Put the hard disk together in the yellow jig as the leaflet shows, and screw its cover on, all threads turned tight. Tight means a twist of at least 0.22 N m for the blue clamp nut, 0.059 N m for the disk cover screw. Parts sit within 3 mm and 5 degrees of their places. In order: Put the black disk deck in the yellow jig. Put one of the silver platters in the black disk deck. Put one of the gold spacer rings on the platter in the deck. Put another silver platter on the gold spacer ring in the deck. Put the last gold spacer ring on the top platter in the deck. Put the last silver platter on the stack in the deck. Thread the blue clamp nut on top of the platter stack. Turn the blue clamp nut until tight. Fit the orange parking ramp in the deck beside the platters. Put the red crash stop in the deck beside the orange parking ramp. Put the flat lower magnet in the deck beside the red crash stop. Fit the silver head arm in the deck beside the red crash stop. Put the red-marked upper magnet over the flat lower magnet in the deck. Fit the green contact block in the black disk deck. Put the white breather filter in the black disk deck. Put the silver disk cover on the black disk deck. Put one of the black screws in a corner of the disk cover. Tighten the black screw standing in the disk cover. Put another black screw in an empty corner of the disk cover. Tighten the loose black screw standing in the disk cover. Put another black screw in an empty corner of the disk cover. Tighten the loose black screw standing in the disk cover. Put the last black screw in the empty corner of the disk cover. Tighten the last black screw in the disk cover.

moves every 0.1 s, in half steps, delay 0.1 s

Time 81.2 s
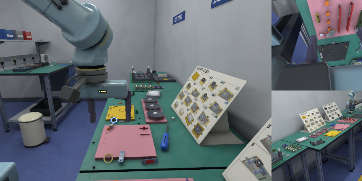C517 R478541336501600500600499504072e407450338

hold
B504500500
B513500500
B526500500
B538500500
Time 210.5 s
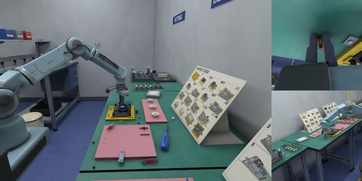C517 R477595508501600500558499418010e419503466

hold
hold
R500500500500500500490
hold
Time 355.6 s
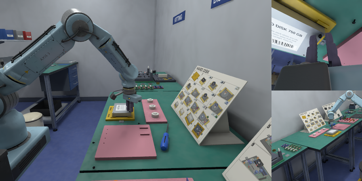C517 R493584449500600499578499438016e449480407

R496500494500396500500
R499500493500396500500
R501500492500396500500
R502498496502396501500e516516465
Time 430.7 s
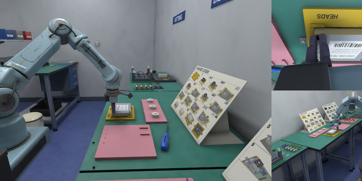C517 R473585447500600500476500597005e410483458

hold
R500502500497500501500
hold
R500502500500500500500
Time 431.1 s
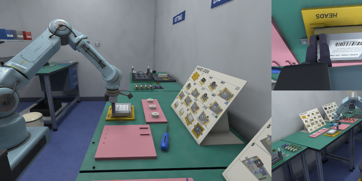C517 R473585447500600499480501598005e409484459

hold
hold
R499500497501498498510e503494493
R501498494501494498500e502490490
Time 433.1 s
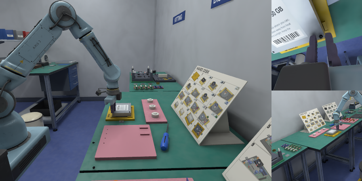C517 R473585450501600500494500400016e426469429

R493500497500386500500
R494500495498386499500
R494500495498386499500e522500460
R495502496500386500500
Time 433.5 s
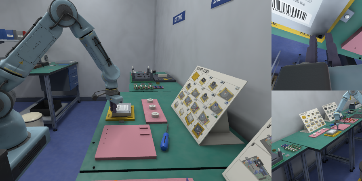C517 R471585449501600499572498431016e430468421

R499500493500388500500
R499500493498386499500
R499500493498386499500
R501502492500386500500
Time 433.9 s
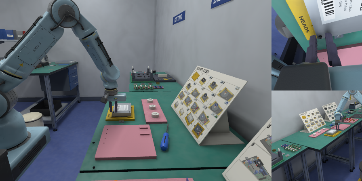C517 R471585448502600499600498510016e435469413

R503502493500386500500
R505500494500386500500
R504500495500386500500
R507500494498388499500
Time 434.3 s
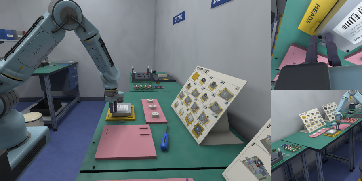C517 R471585446502600500557499582016e440471405

R506502496498402499500
R504502500500418500500
R504502502500442500500
R503502503500464500500
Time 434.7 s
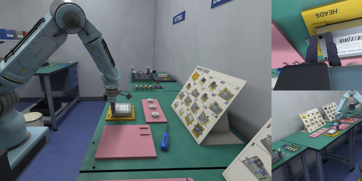C517 R472586446502600500492500600016e444473399

R501502503499482502500
hold
R500500500500500500500
hold
R500500500500500500495
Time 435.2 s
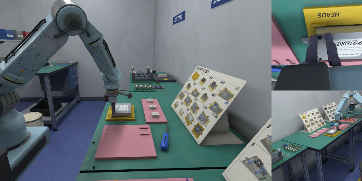C517 R473586446501600500480501598016e445475397

R497500501
R497498503499500502484
R498498504
hold
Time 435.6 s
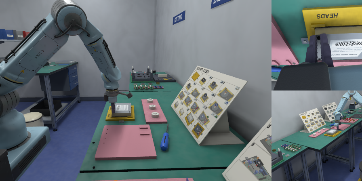C517 R472586447501600499479501598006e445475398

R500500500
R500500500500506500500
R500502500500530500500
R500502500500558500500e495496511
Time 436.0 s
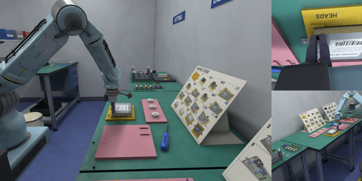C517 R472586447500600500484501599005e445475398

R498502499500586500500
R498502499500606500500
R498502499498612499500
R498502499497614501500
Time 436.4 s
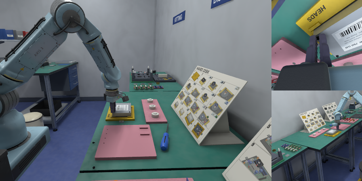C517 R472586447500600500549500587005e443473402

R498502499499616502500
R498502499498616499500
R500502500498614499500
R500504500497614501500
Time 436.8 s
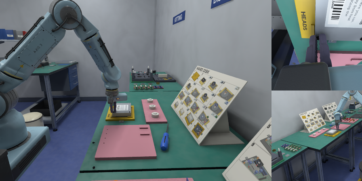C517 R472586448501600500598500519005e438470410

R500504500497616501500
R498504499497614501500
R498504499499614502500
R499504497499616502500
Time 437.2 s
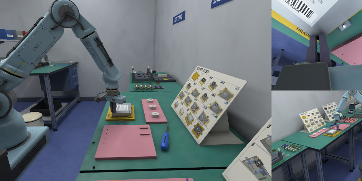C517 R472585448500600500579499438005e433469418

R499504497497616501500e483504532
R499504497497614503500
R499504497498614504500
R499504497499616502500
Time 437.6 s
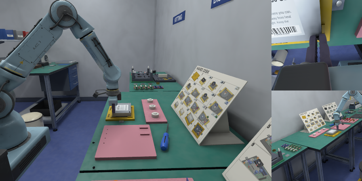C517 R473585448500600500504500400005e429469425

R499504497499616502500
R497504497499614502500
R497504497499614502500
R496504498499614502500
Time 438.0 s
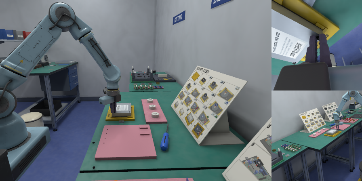C517 R473585448501600500426501433005e424470433

R496504498499614502500
R496504498499614502500
R496504498499616502500
R496504498499616502500
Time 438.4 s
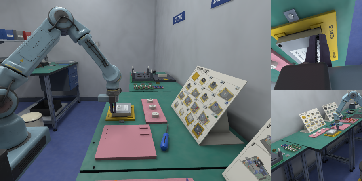C517 R473585447501600500401501513005e418473442

R496504498499614502500e478524545
R496504498497610501500
R498504499497600501500
R498504499498584499500
